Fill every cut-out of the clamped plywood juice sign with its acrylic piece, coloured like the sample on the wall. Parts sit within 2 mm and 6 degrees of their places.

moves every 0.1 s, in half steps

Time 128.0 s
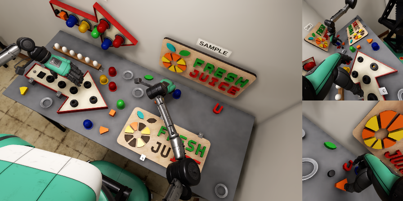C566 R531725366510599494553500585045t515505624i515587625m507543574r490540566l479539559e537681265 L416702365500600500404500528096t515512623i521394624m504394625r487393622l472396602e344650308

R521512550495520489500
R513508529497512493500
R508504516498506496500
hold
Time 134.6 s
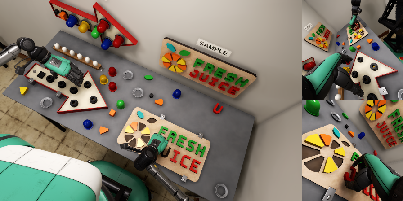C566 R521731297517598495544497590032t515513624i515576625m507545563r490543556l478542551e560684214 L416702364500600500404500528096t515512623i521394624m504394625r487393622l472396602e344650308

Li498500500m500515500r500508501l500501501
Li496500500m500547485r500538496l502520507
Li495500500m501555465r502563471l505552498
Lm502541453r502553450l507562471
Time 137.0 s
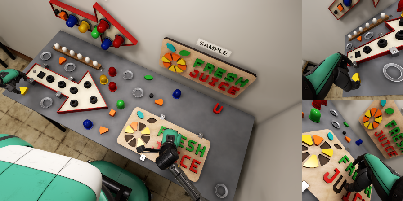C566 R535718300513599499518499598044t515506625i515587626m507543574r490541565l479540559e568668205 L356719365500600499487499401036t515488624i515418625m506456574r490460566l479461560e345603292

R597450523499448512500l500499501 L452534502500460500500
R598446524499446512500r500500501l500499501 L472540502500478500500
R597446526502448511500r500500501 L487536501500490500500
R590450523500454510500 L493524500500494503500e513510527
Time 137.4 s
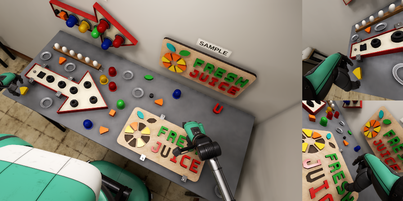C566 R555708305506600501480500598044t515506625i515587626m507543574r490540566l478539560e571653197 L350727365501600499503499400036t515488624i515418625m506456574r490460566l479461560e350604301

R573460518499460509500 L497510500e515502521
R554470514500468507500 Le507500510
R536480509499478504500
R519488504499488502500
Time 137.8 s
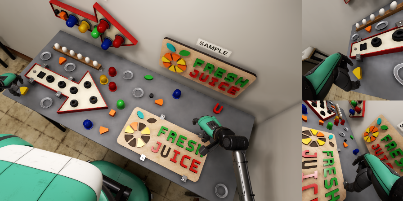C566 R565702307501600500461500592044t515506625i515587626m507543574r490540566l479539560e571654202 L350728365499600499504499400036t515488624i515418625m506456574r490460566l479461560e351605303

R507494500500494500500
R502498501
hold
hold
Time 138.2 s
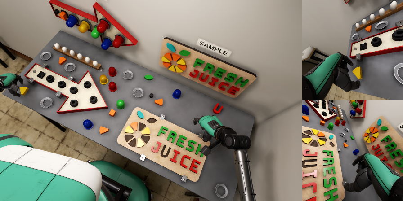C566 R566702307501600501459500591044t515506625i515587626m507543574r490540566l479539560e571655203 L350728365500600499504499400036t515488624i515418625m506456574r490460566l479461560e351605303

hold
L503510500501498498500
L504520501504496498500
L503526500
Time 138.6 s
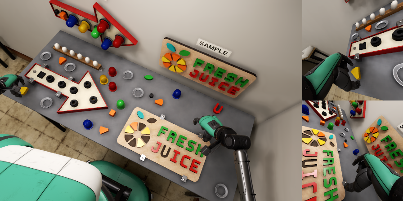C566 R566702307501600501459500591044t515506625i515587626m507543574r490540566l479539560e571655203 L351731365501600501505501400036t515488624i515418625m506456574r490460566l479461560e351606304

L500524500
L500518500
L500510500
L500504500
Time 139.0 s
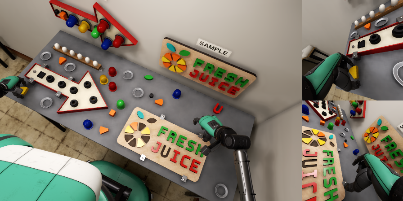C566 R566702307501600501459500591044t515506625i515587626m507543574r490540566l479539560e571655203 L351734365501600501505501400036t515488624i515418625m506456574r490460566l479461560e350609306

hold
L500500500
hold
Lt500496500i500503500
Lt500490500i500508500
Lt500488500i500512500
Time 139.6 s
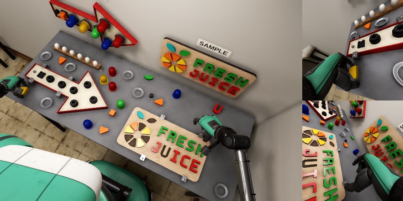C566 R566702307501600501459500591044t515506625i515587626m507543574r490540566l479539560e571655203 L351734365500600501505501400031t515484624i515421625m506456574r490460566l479461560e350610306

Lt500495500i500504500l500500499
Lt500501500
Lt500494499i500508499m500500499r500500499
Lt501486497i501516497m500500497r500500497l501500497
Lt501481495i502520495
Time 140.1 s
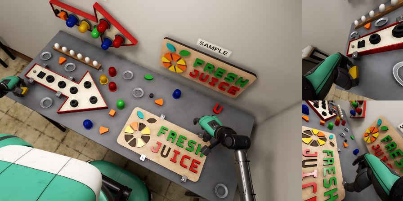C566 R566702307501600501459500591044t515506625i515587626m507543574r490540566l479539560e571655203 L351734365501600501505501400023t515480624i515427625m506457573r490460565l479461558e350610306

L500496500m500500497r500500497
L500480500t501480495i502520495m500500497r500500497l501499498
L500464500m500500497l501499498
L503460500500502500500m500500497r500500497l500500498
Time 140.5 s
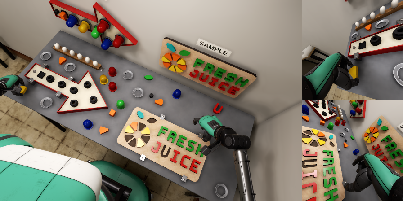C566 R566702307501600501459500591044t515506625i515587626m507543574r490540566l479539560e571655203 L351730366500600501505501400022t515479624i514428625m506456569r490460561l479460555e351607305

L509460494500506500500m500500497r500500497l500500498
L518450488500514500500
L533442485500526500500m500500497r500499498l500499498
L564460473500548500500
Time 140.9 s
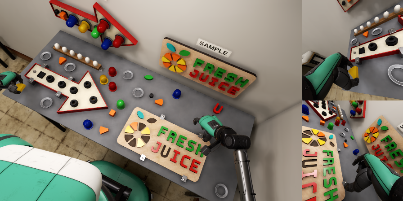C566 R566702308501600501459500591044t515506625i515587626m507543574r490540566l479539560e571655203 L355720364500600501495501400022t515479624i514428625m506456566r490460558l479460553e351599297

L591486460500566500500
L592500458498566499500m500499498r500499499l500499499
L580502464498558499500e431578425
L578502468500558500500e448578445
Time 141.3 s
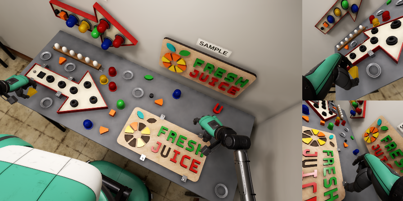C566 R566702307501600501459500591044t515506625i515587626m507543574r490540566l479539560e571655203 L372718355500600501452501412023t515479624i514428625m506456563r490459557l478458552e337609281

L591500462500566500500i504520495m500499500r499499499e463574469
L605500457498574499500e474568491
L612498455498578499500
L613498453500580500500
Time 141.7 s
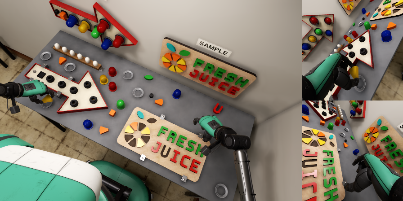C566 R566702307501600501459500591044t515506625i515587626m507543574r490540566l479539560e571655202 L392719346501600500415500447023t515479624i516428625m506455563r490458556l478458551e332623279

L610498454501580498500
L608500453498580499500
L610500454498580499500
L608500453500580500500
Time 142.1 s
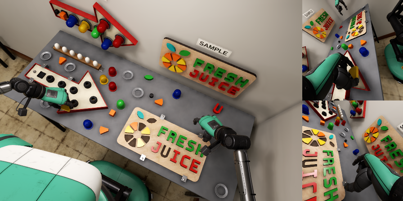C566 R566702307501600501459500591044t515506625i515587626m507543574r490540566l479539560e571655203 L415718336501600499400501504023t515479624i516428625m506455563r490458556l478458551e334634291

L608498453500578500500
L608498453500578500500
L608500453498578499500
L608500453498580499500
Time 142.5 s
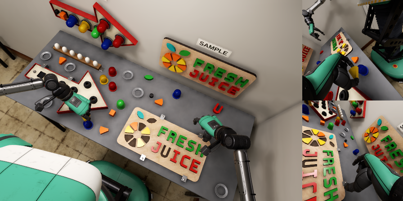C566 R566702307501600501459500591044t515506625i515587626m507543574r490540566l479539560e571655203 L438718326500600499418501558023t515479624i516428625m506455563r490458556l478458551e346652311

L610498451500580500500e619574591
L611498452500578500500e638560583
L610498451500578500500e653548569
L611500449500580500500e664538552
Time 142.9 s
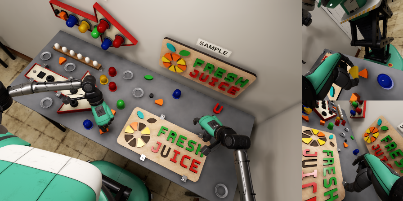C566 R566701308501600501459500591044t515506625i515587626m507543574r490540566l479539560e572655202 L461718316500600499463501593023t514479624i516428625m506455563r490458556l478458551e374665327

L608510450500578500500e670528534
L604522452500574500500e668512518
L593534456501566498500e652506499
L579542463501558498500t503480496r500499499e631508483
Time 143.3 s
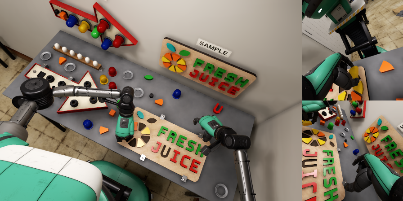C566 R566702307501600500459500591044t515506625i515587626m507543574r490540566l479539560e572655203 L482723306498600499517502599023t514479624i516428625m506455563r490458556l478458551e409669331

L561534470501546498500e601506477
L545520478501534498500
L529508487501520498500
L516502492500510500500
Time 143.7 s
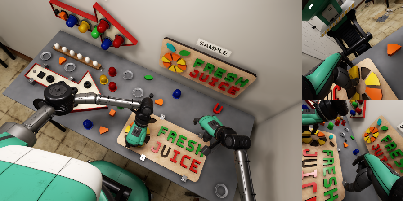C566 R566702307501600501459500591044t515506625i515587626m507543574r490540566l479539560e571655203 L493728301499600499542501591023t515479624i516428625m506455563r490457556l478458551e426670327

L507500497500504500500
hold
hold
hold
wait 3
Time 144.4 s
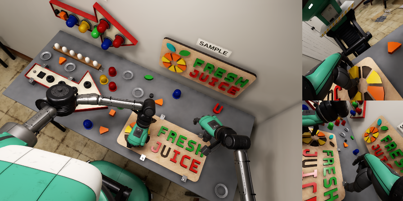C566 R566702307501600501459500591044t515506625i515587626m507543574r490540566l479539560e571655203 L493728301498600499544501590023t516479624i516428625m506455563r490457556l478458551e427670326

L494504498489500502500
L490510497481498506500
L493512500480498508500
L499508502485498507500
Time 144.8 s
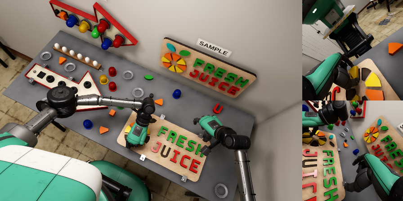C566 R566702307501600501459500591044t515506625i515587626m507543574r490540566l479539560e571655203 L492730300495599489543512590023t516479624i516428625m506455563r490457556l478458551e427672325

L502508501492500504500
L502508501
L502504504501500498500
L503500507505500496500
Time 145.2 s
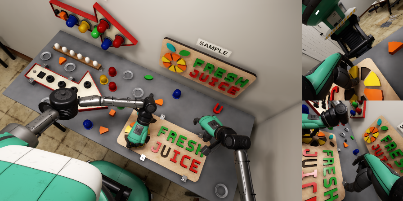C566 R566702307501600501459500591044t515506625i515587626m507543574r490540566l479539560e571655203 L492731301493599486542516589023t516479624i516428625m506455563r490457556l478458551e429673324

L500502503512500494500
L498504496517500493500
L496502495515500493500
L498502496511500495500
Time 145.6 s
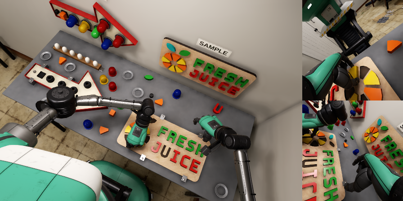C566 R566702307501600501459500591044t515506625i515587626m507543574r490540566l479539560e571655203 L492732301498600495543505590023t516479624i516428625m506455563r490457556l478458551e426672325

L500500497
hold
hold
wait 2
Lt501490498i500510498
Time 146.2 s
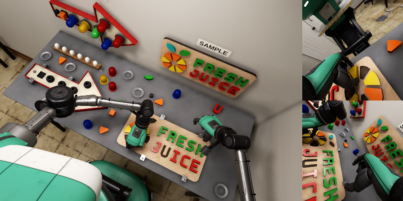C566 R566702307501600501459500591044t515506625i515587626m507543574r490540566l479539560e571655203 L492732301499600498543503590023t516479624i516428625m506455563r490457556l478458551e426672326

Lt500501500i500501500
Li500499500
Lt500501500i501498500
Lt500501500i500498500
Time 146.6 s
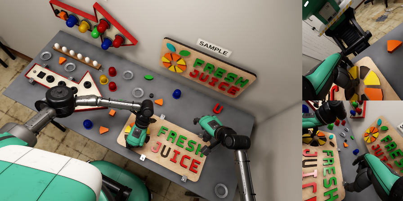C566 R566702307501600501459500591044t515506625i515587626m507543574r490540566l479539560e571655203 L492732301499600498543503590026t516481624i516426625m506455563r490457556l478458551e426672326

Lt500502500i500498500
L500496500t500506500i500494500m500501504r500501504l501502502
L500490500502500501500i500495500m500502507l501502503
L498474499i499496500m500502507r500502507l501502504
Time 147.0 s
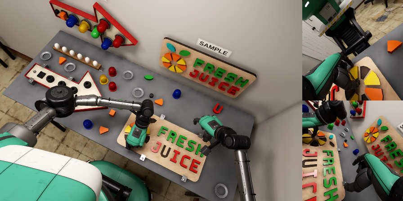C566 R566702307501600501459500591044t515506625i515587626m507543574r490540566l479539560e571655203 L492731301499600498543502590033t516486624i516421625m506456567r490458559l479460553e426672326

L497464500500498500500m500500506l500501505e495482511
L490468510500492500500t499500500m500500504r500499503
L479478522500482500500m500500503r500500502l500500503
L463468537500468500500m500500502r500500502
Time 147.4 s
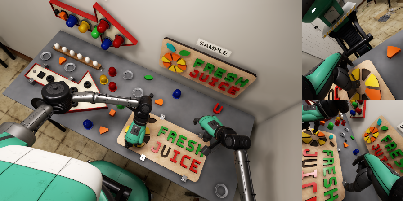C566 R566702307501600501459500591044t515506625i515587626m507543574r490540566l479539560e571655203 L490725303499600499537502593034t515487624i515419625m506457573r490459564l478461558e422669328

L450456552500456500500l500500502
L435464569500442500500r500501501
L425482579500432500500r500501501e371486511
L419494585500428500500e368484498
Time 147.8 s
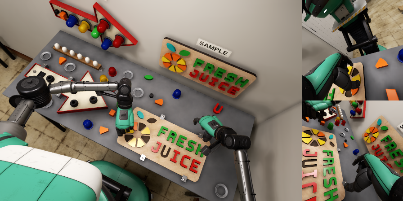C566 R566702307501600501459500591044t515506625i515587626m507543574r490540566l479539560e571655203 L478718317500600499498501600034t515487624i515419625m506457574r490460566l478461560e399666333

L418498586500426500500e372484486
L418500586500426500500e380484475
L418500589500426500500e392480469
L418498589500428500500e403476464
